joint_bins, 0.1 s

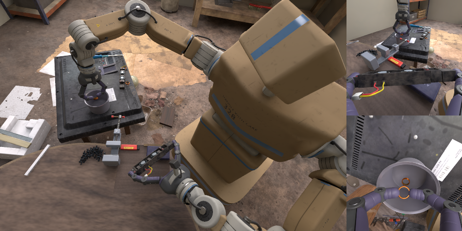R joints 148 55 -138 67 -70 30 -83, 510 -530 475, 10 12 -99, -99 -5 -11, 14, tips 0 -16 130, 0 15 130. L joints 90 10 -47 89 -65 0 152, 492 -104 586, 1 -91 -41, -100 -1 0, 126, tips 0 88 137, 0 -85 138. Torso joints 13. Camera 624 52 1121, -45 -37 -82, -76 64 13

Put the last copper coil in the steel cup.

129 128 129 129 128 127 129 0 128 128 128 128 128 128 128 128 128 128 128 128 128 255 128 128 128 128 128 128 128
